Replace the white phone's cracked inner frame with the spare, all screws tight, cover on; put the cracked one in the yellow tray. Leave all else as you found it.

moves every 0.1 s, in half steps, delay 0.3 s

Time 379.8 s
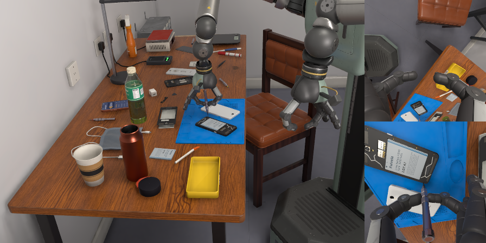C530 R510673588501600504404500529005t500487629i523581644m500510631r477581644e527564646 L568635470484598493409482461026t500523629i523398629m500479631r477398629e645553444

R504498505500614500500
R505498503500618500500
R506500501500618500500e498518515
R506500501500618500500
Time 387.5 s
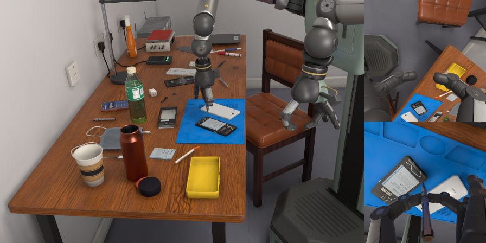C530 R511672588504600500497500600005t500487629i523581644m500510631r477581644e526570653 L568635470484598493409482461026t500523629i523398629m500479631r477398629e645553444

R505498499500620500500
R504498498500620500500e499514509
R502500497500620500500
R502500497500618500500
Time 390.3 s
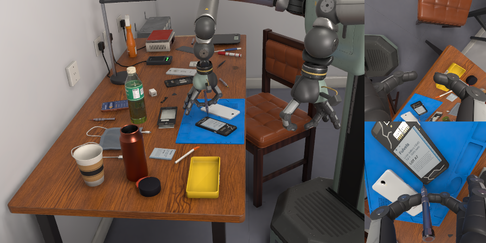C530 R510673587499600504402500481005t500487629i523581644m500510631r477581644e525575650 L568635470484598493409482461026t500523629i523398629m500479631r477398629e645553444

R501502498500400500500
R503502499500396500500e502486497
R503502499498396499500
R504502500500396500500e503488502
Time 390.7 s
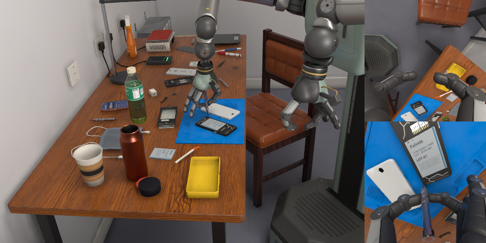C530 R509673587497600504423500436005t500487629i523581644m500510631r477581644e525573650 L568635470484598493409482461026t500523629i523398629m500479631r477398629e645553444

R504502500500396500500
R504502500500396500500e503488502
R506502501500396500500
R506502501500394500500e503486502
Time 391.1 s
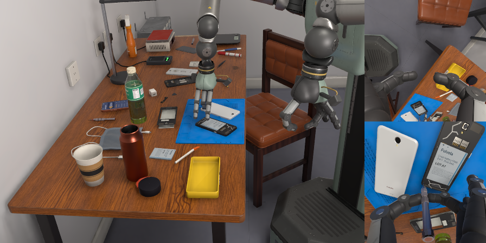C530 R510673586495600500500500400005t500487629i523581644m500510631r477581644e526570651 L568635470484598493409483461026t500523629i523398629m500479631r477398629e645553444

R505502503501396498500e501500505
R505502503501394498500
R504502505498394499500
R504502505498404499500
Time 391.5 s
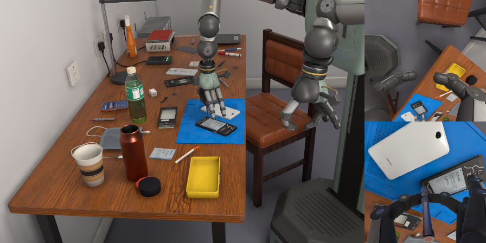C530 R511673586496600498563501422005t500487629i523581644m500510631r477581644e527568652 L568635470484598493409482461026t500523629i523398629m500479631r477398629e645553444

R502502504500440500500
R502502501500476500500
hold
hold
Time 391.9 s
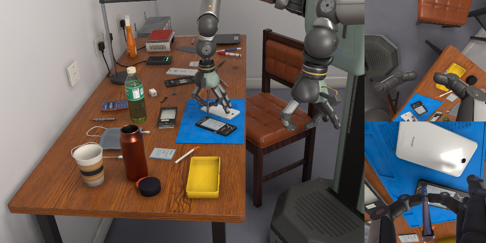C530 R511673586498600496597501476005t500487629i523581644m500510630r477581644e527567653 L568635470484598493409482461026t500523629i523398629m500479631r477398629e645553444

R501490503
R501480503
R500482500
hold
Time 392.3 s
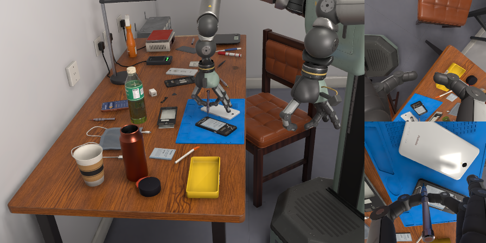C530 R511672586499600496598500478005t500487629i523581644m500510631r477581644e528567653 L568635470484598493409483461026t500523629i523398629m500479631r477398629e645553444

R502498501
hold
hold
hold
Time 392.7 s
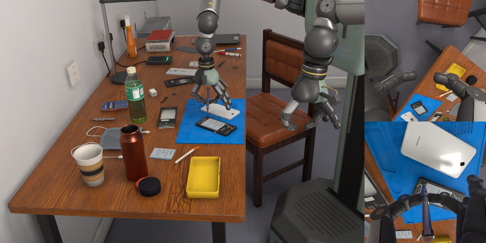C530 R511671586499600496598500478005t500487629i523581644m500510631r477581644e528566654 L568635470484598493409482461026t500523629i523398629m500479631r477398629e645553444

R503498495500506500500
R504496463500534500500
R506494427502562501500
R508492407502576501500
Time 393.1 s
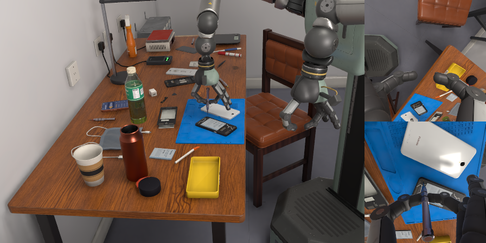C530 R511671585499600496596500473005t500487629i523581644m500510631r477581644e528566653 L568635470484598493409482461026t500523629i523398629m500479631r477398629e645553444

R510494404500578500500e487506408
R510500408500580500500e492512404
R509506410499578502500e495522406
R509510410499578502500e500528407
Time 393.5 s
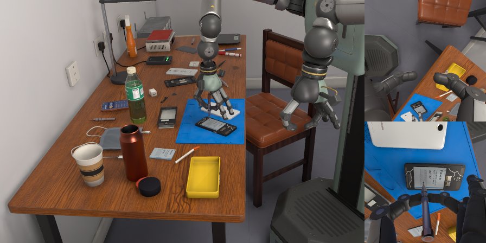C530 R512670568497600498572500431005t500487629i523581644m500510631r477581644e524567636 L568635470484598493409483461026t500523629i523398629m500479631r477398629e645553444

R509510415499580502500e505528410
R507510434499580502500e508520428
R504510458499572502500e509508450
R501506482498546499500e507502469
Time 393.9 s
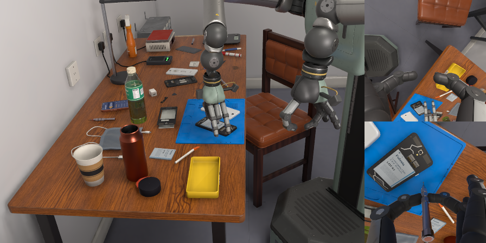C530 R514672546496600500514501401005t500487629i523581644m500510631r477581644e524572616 L568635470484598493409483461026t500523629i523398629m500479631r477398629e645553444

R501500498498516499500
hold
hold
hold
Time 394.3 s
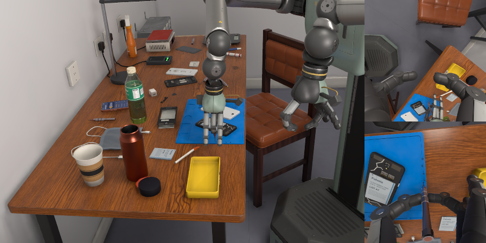C530 R514674542496600501486500401005t500487629i523581644m500510631r477581644e525573609 L568635470484598493409482461026t500523629i523398629m500479631r477398629e645553444

hold
hold
hold
R498502503
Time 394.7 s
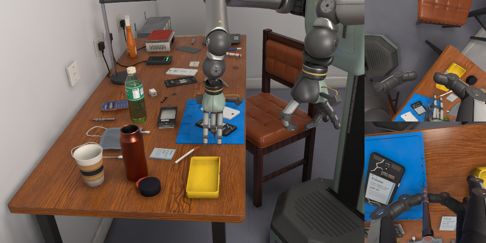C530 R514673542496600501486500401005t500487629i523581644m500510631r477581644e525573609 L568635470484598493409483461026t500523629i523398629m500479631r477398629e645553444

R493504503
R493506503
R495504501
R495502501
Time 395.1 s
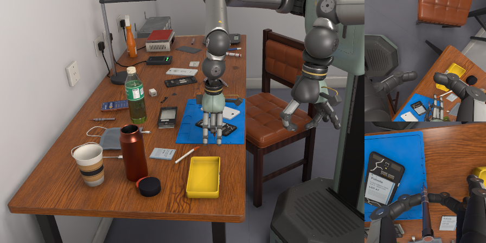C530 R514674542496600501487500401005t500487629i523581644m500510631r477581644e525574609 L568635470484598493409482461026t500523629i523398629m500479631r477398629e645553444

R495502504
R495502504
R493500503
R496498500
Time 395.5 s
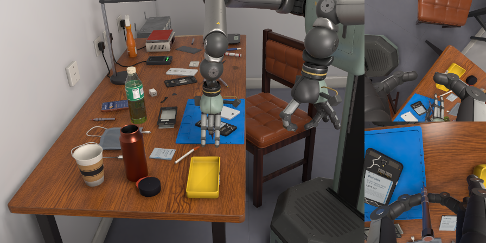C530 R512675542496600501487500401005t500487629i523581644m500510631r477581644e525574609 L568635470484598493409482461026t500523629i523398629m500479631r477398629e645553444

R499498497
R499500497
R499500497
R499498497
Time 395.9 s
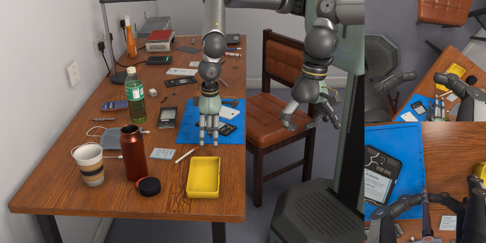C530 R511675542496600501487500401005t500487629i523581644m500510631r477581644e525574609 L568635470484598493409483461026t500523629i523398629m500479631r477398629e645553444

R499496497
R501490498
R499486502
R497486512
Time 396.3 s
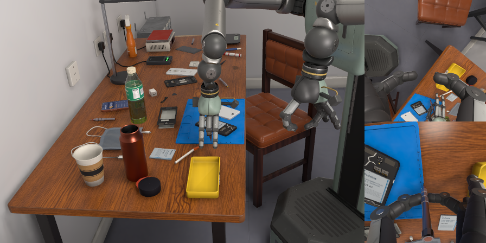C530 R511675541496600501487500401005t500487629i523581644m500510631r477581644e525575608 L568635470484598493409482461026t500523629i523398629m500479631r477398629e645553444

R497488521
R499492518
R499496509
hold
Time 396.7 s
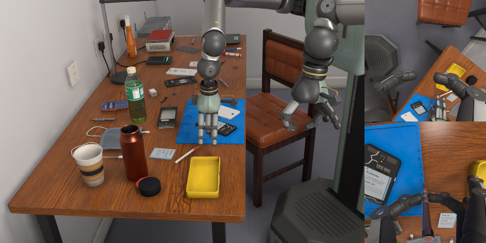C530 R510673542496600501487500401005t500487629i523581644m500510631r477581644e525573610 L568635470484598493409483461026t500523629i523398629m500479631r477398629e645553444

hold
R508492537499526502500
R513486573499550502500e489492566
R514482590500560500500e494476573
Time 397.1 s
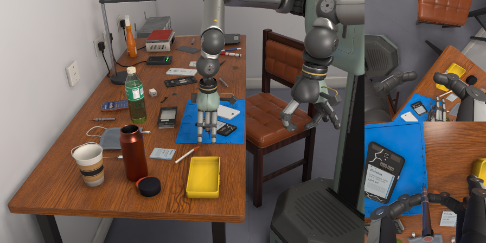C530 R510672543496600501487500401005t500487629i523581644m500510631r477581644e525573610 L568635470484598493409483461026t500523629i523398629m500479631r477398629e645553444

R514484590501560498500e498480571
R515492581500560500500e498496571
R515502576500560500500e498510566
R513504573500558500500e500512563
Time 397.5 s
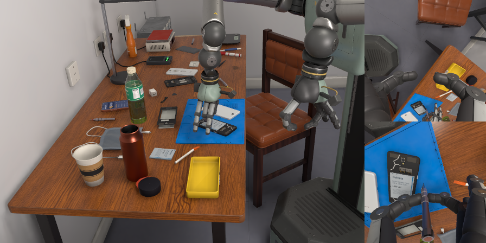C530 R513669560496600502448500414005t500487629i523581644m500510631r477581644e524569626 L568635470484598493409482462026t500523629i523398629m500479631r477398629e645553444

R512506570501560498500
R511508556501560498500
R508510537500554500500
R503506518500534500500
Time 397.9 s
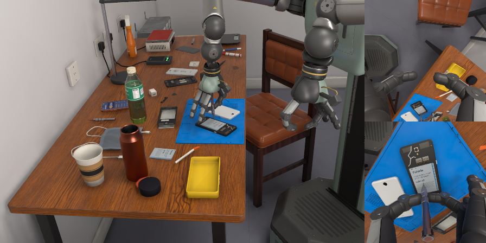C530 R516671578498600503413500451005t500487629i523581644m500510631r477581644e524572641 L568635470484598493409482461026t500523629i523398629m500479631r477398629e645553444

R501502505
hold
hold
R503508502
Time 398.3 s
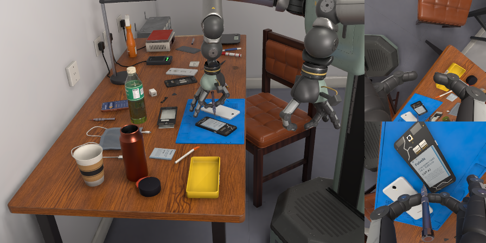C530 R516672581499600504405500470005t500487629i523581644m500510631r477581644e524574646 L568635470484598493409483461026t500523629i523398629m500479631r477398629e645553444

R503516502
hold
R503502499500492500500m500467468
R503502499500452500500e501490491
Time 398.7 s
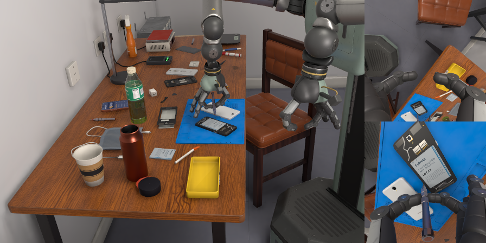C530 R517674581499600504405500470005t500487629i523581644m500510630r477581644e524575646 L568635470484598493409482461026t500523629i523398629m500479631r477398629e645553444

R503502499500406500500
R504502498500384500500
R504502498500380500500e503484499
R504502498498380499500
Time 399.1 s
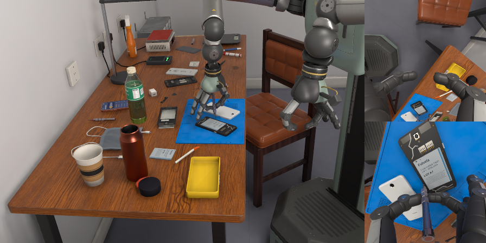C530 R517674580497600503428500430005t500487629i523581644m500510631r477581644e524573645 L568635470484598493409482461026t500523629i523398629m500479631r477398629e645553444

R505502499498380499500
R506502501500380500500e503484502
R504502500500380500500
R504502500500380500500
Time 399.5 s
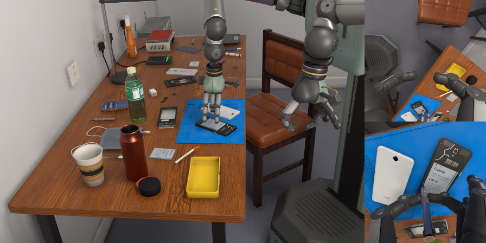C530 R517674580496600500498500400005t500487629i523581644m500510631r477581644e525571646 L568635470484598493409482461026t500523629i523398629m500479631r477398629e645553444

R505502503498378499500e505486503
R504502505498378499500
R504502505500380500500
R504502505500380500500e504484493
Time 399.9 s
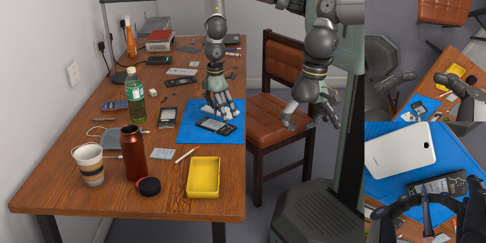C530 R518674580497600497576500435005t500487629i523581644m500510631r477581644e526567647 L568635470484598493409483461026t500523629i523398629m500479631r477398629e645553444

R504502505500378500500e500500500
R501502505498380499500
R501502505498380499500e498508496
R501502505500380500500e497506493
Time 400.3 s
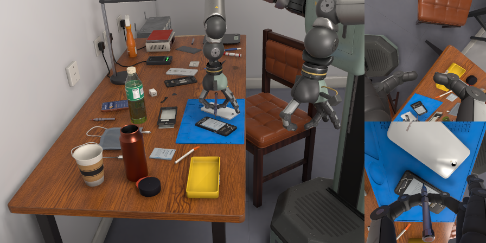C530 R519674580500600497598501519005t500487629i523581644m500510631r477581644e527564647 L568635470484598493409482461026t500523629i523398629m500479631r477398629e645553444

R500502504500380500500e494516494
R498502503500380500500
R499502502500380500500e495508488
R499502502500380500500
